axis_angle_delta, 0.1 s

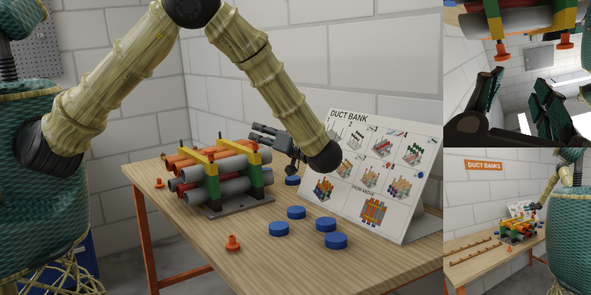R 593 -431 240, 6 99 10, -91 2 42, 55. Base. Camera -203 -1313 526, 57 78 -25, 79 -61 -10

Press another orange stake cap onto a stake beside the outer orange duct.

position: -1.9 -2.2 2.9; rotation: -0.10 0.90 0.42 16.7
base: 0.0 0.0 0.0
